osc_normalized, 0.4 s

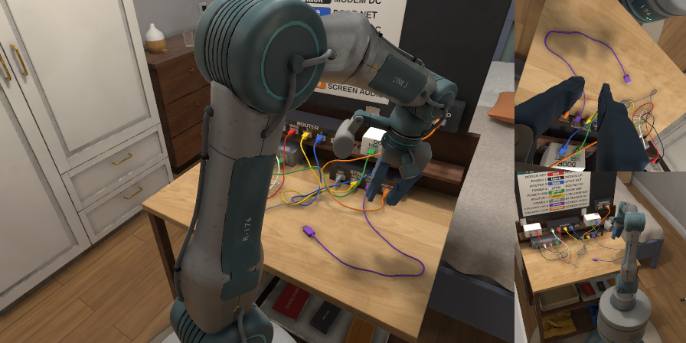R 430 -167 170, 4 21 -98, -13 97 20, 27. Base. Camera -209 -198 645, 74 37 -56, 42 -91 -5

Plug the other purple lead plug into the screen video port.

[-0.049, 0.492, -0.336, 0.011, 0.007, 0.670, 0.40, 0.000, 0.000, 0.000]
